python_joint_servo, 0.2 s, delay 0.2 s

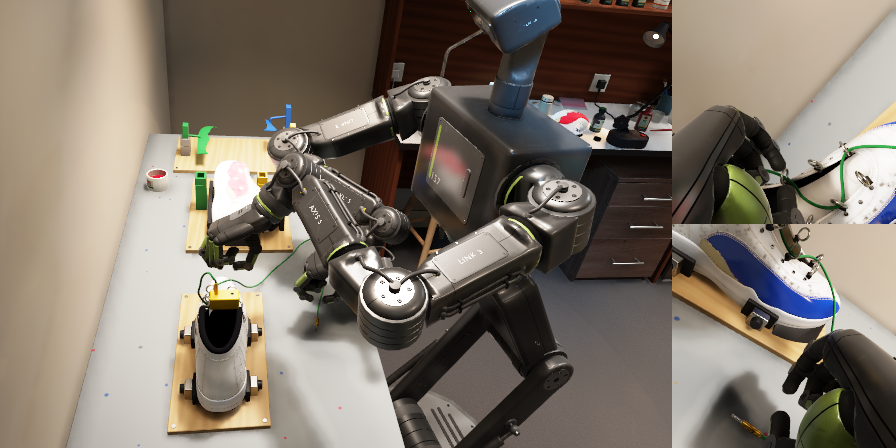R joints 67 13 -107 127 24 -114 128, 334 -17 880, 12 2 -99, 96 -26 11, 7, tips 18 31 107, 18 63 108, 7 43 74, -10 40 66, -21 39 59. L joints 77 16 -78 102 36 -94 60, 518 2 1005, 12 21 -97, -97 25 -6, 5, tips 18 -32 106, 18 -62 108, 7 -43 74, -10 -40 66, -21 -39 59. Torso joints 454. Base. Camera 655 782 1657, -33 -76 -56, -94 32 11
right.servo_j([1.177, 0.228, -1.865, 2.223, 0.418, -1.991, 2.226])
right.gripper.move(0.007)
right.move_thumb(0.018, 0.031, 0.107)
right.move_index(0.018, 0.063, 0.108)
right.move_middle(0.007, 0.043, 0.074)
right.move_ring(-0.010, 0.040, 0.066)
right.move_little(-0.021, 0.039, 0.059)
left.servo_j([1.337, 0.279, -1.367, 1.779, 0.635, -1.641, 1.041])
left.gripper.move(0.005)
left.move_thumb(0.018, -0.032, 0.106)
left.move_index(0.018, -0.062, 0.108)
left.move_middle(0.007, -0.043, 0.074)
left.move_ring(-0.010, -0.040, 0.066)
left.move_little(-0.021, -0.039, 0.059)
torso.move(0.454)
base.move(0.000, 0.000, 0.000)

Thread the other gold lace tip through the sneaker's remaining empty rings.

right.servo_j([1.068, 0.294, -1.888, 2.228, 0.330, -1.940, 2.338])
right.gripper.move(0.008)
right.move_thumb(0.018, 0.030, 0.106)
right.move_middle(0.006, 0.044, 0.075)
left.servo_j([1.284, 0.302, -1.368, 1.835, 0.568, -1.625, 1.134])
left.gripper.move(0.006)
